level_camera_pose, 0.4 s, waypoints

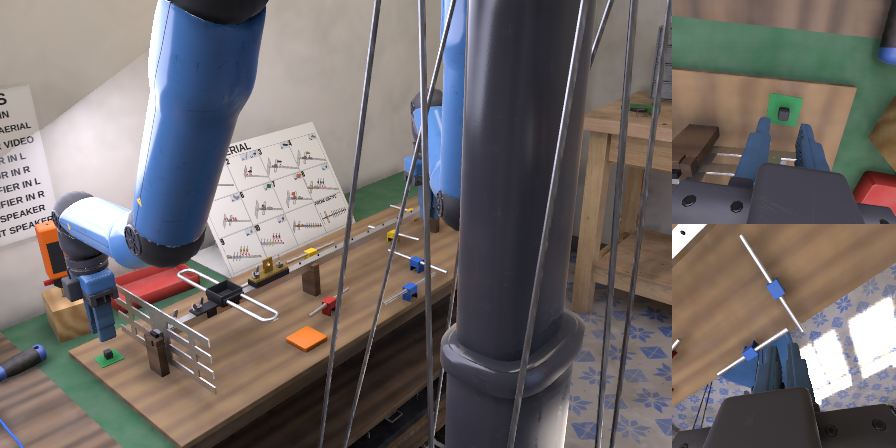R 174 497 1240, 0 100 0, 93 0 36, 9. L -444 591 978, 0 100 0, -65 0 76, 28. Base. Camera 666, -2 38 92, 100 4 0
R544624560500600500593500536009 L389648494500600500435500576028 B500500500

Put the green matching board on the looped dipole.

L389659494500600500434500575028
